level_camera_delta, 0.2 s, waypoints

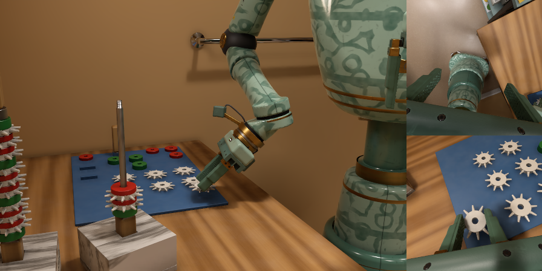R 2 344 832, -70 71 -6, -9 0 100, 35. L 326 111 557, 0 100 0, -95 0 30, 110. Base. Camera 393, 0 28 96, 100 -1 0

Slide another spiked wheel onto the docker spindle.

R488461477500497500490 L500500500 B500500500
